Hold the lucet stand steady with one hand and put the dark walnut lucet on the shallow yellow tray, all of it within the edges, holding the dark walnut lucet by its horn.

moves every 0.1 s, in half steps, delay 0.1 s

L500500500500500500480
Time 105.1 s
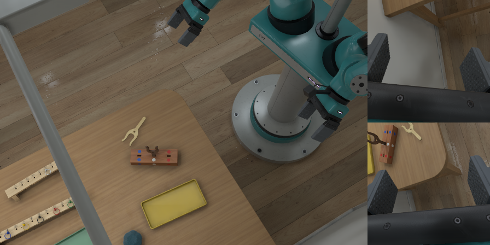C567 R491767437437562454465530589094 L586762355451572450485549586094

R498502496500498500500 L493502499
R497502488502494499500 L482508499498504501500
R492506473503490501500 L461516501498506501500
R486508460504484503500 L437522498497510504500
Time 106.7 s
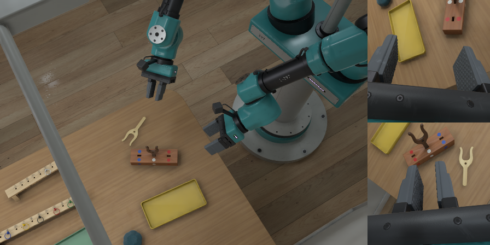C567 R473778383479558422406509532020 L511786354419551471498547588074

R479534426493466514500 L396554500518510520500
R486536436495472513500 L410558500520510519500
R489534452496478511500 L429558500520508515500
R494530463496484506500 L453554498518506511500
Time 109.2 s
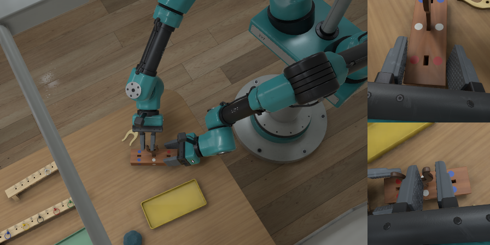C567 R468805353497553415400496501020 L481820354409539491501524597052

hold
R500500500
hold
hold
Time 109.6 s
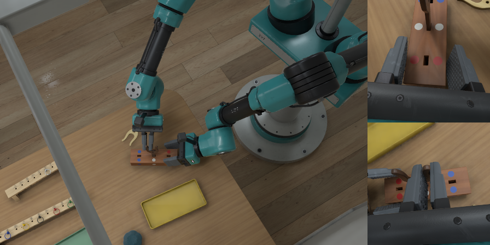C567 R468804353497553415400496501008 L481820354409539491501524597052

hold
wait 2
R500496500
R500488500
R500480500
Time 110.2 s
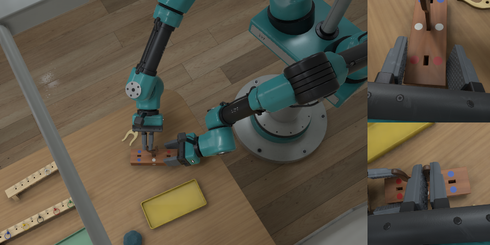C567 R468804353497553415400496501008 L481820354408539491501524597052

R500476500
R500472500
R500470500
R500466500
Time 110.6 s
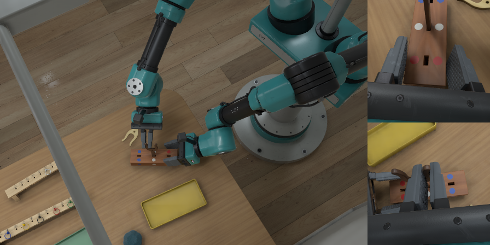C567 R468798353497553415400496501008 L481820354408539491501524597052

R499462498499500503500
R497464493499496516500
R493470485498494529500
R492470477498492543500
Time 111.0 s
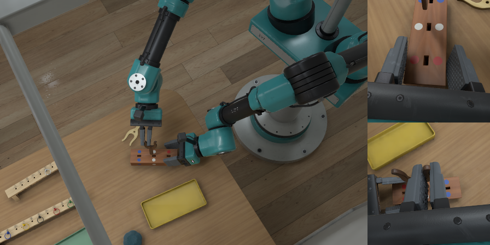C567 R467791352494552415401488499008 L481820354408539491501524597052

R490470474500490553500
R491472471502492556500
R492476468505494557500
R494480468508496556500
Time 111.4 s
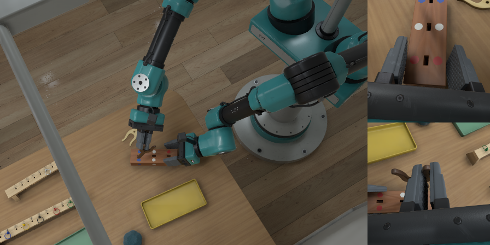C567 R466785346480547414413451493008 L481820354408539491501524597052

R496482469513500551500
R499486470517502547500
R501490469520502544500
R503494474520504535500
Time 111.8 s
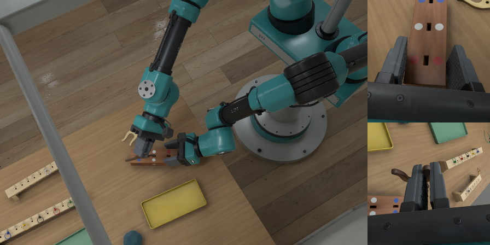C567 R465781339463546419437424486008 L481820354408539491501524597052

R504500480520504524500
R503500483519502518500
R505502482522500519500
R513508476528498522500
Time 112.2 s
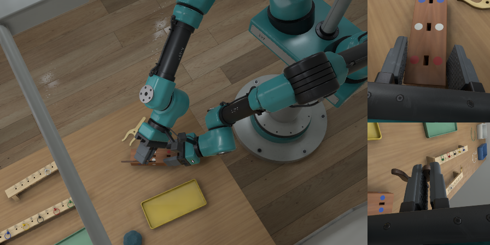C567 R466781335452550427451417475008 L481820354408539491501524597052

R518516472537496523500
R523520469543494522500
R528524469547488520500
R529528473548482517500
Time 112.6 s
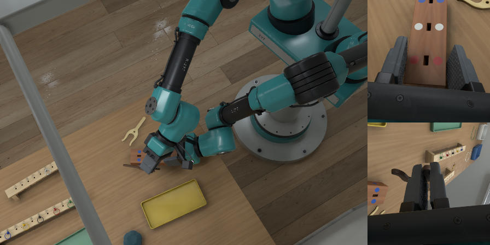C567 R471785329446560441465420450008 L481820354408539491501524597052

R533532471549476515500
R536536472549472515500
R537540474548468513500
R540544473547464511500
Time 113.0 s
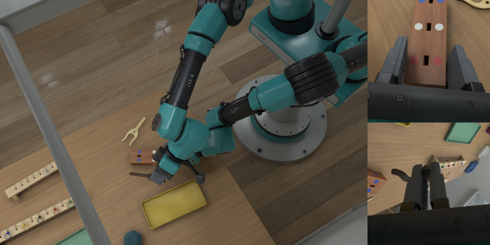C567 R478792324448573456486442420008 L481820354408539491501524597052

R542548472547462511500
R543550473546460509500
R542552476544458508500
R540556477538458506500
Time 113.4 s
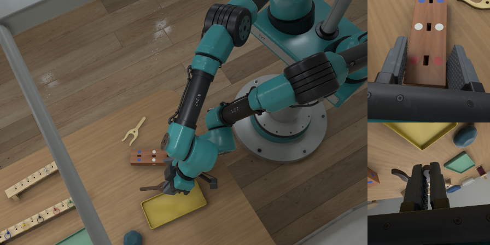C567 R488802318453583469515473405008 L481820354408539491501524597052

R537554480533464505500
R530550484528470503500
R521544488521478501500
R513534494512486501500
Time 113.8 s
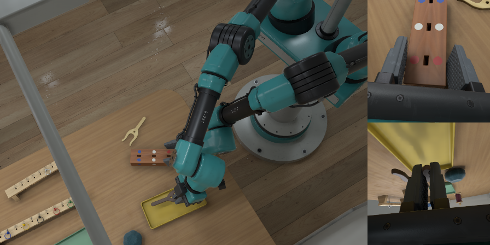C567 R495814314458588478540496408008 L481820354408539491501524597052

R505522497
R502510499502498499500
R500504500
hold
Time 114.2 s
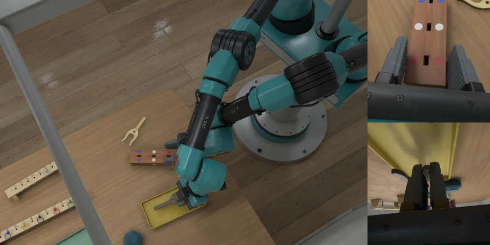C567 R496818313459589479544500410008 L481820354408539491501524597052

hold
R499508503503498501500
R500520504
R499526503503498501500
R501524502
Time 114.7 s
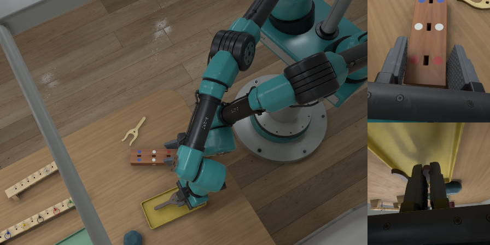C567 R496820314459589480545501411008 L481820354408539491501524597052

R500520500
R500516500
R500512500
R500506500
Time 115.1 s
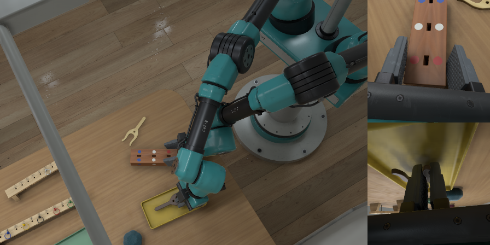C567 R496824314458589481545502411008 L481820354408539491501524597052

hold
R500500500
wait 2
R500500500500500500512
hold
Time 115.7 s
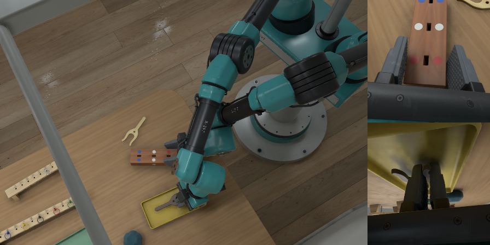C567 R496825314458589480546502411008 L481820354408539491501524597052

hold
hold
R500498500 L500502500500500500514
R500492500
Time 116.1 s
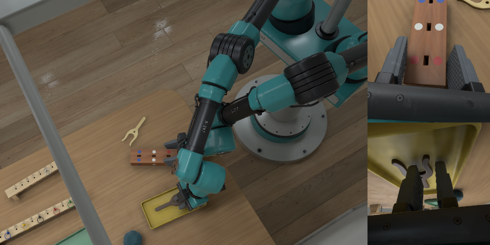C567 R496825314458589480546502411020 L481820354408539491501524597052

R500480500
R501464502
R503450505 L500498500
R504442509 L500492500
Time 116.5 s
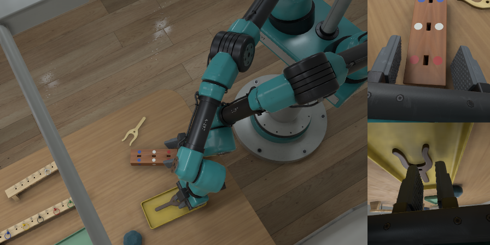C567 R496821314458589480546502411020 L480820354408539491501524597066

R506438513500500500540 L504482500
R508444516502500499540 L512474501
R508452518502500499540 L521470501500500500528
R508462518500500500540 L530470504
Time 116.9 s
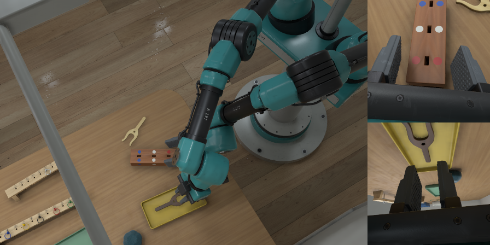C567 R497808317458589481546502411029 L482816354408539491501524597066

R508470518500500500540 L537472505
R508478516500500500540 L539478504
R508486512500500500539 L535484504
R506490508 L525490502
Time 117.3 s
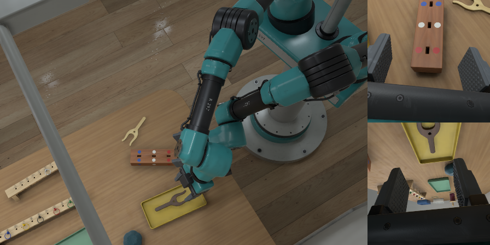C567 R499802321458589481546502411062 L489811355408539491501524597093

R503496505 L513496500
hold
L503500501
hold
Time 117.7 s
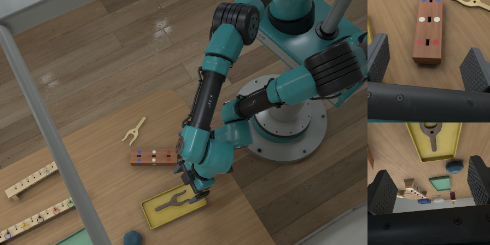C567 R500800322458589480546502411094 L493809356408539491501524597094

hold
hold
hold
hold
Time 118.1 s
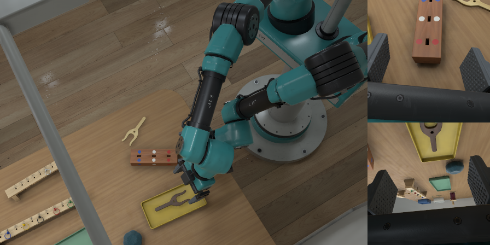C567 R500800322458589481546502411094 L493809356408539491501524597094

hold
hold
hold
hold
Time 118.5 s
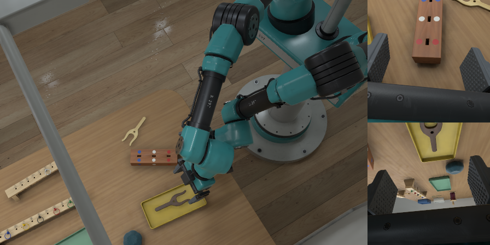C567 R500800322458589481546502411094 L493809356408539491501524597094

done
